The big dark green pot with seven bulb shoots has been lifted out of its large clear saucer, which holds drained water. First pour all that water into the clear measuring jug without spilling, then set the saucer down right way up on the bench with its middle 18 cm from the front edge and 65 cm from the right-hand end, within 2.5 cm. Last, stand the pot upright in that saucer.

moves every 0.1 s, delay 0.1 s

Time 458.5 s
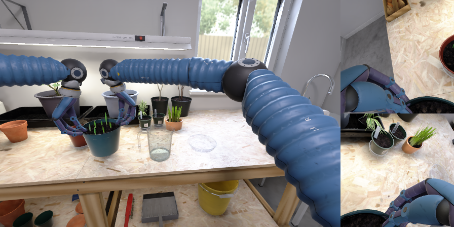C521 R440570403470593479577537553002t515531645i523548643m506549643r489545638e550511346 L408570380530593521576463553003t514470645i523453643m506452643r489457638e343507280

hold
hold
hold
hold
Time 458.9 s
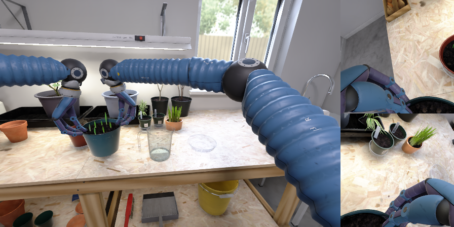C521 R440570403470593479577537553002t515531645i523548643m506549643r489545638e550511346 L408570380530593521576463553003t514470645i523453643m506452643r489457638e343507280

hold
hold
hold
hold
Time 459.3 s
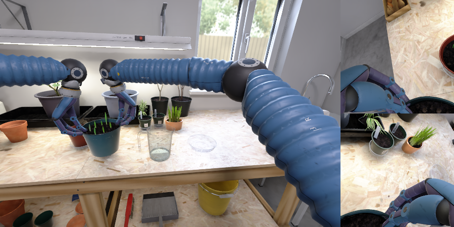C521 R440570403470593479577537553002t515531645i523548643m506549643r489545638e550511346 L408570380530593521576463553003t514470645i523453643m506452643r489457638e343507280

hold
hold
hold
hold
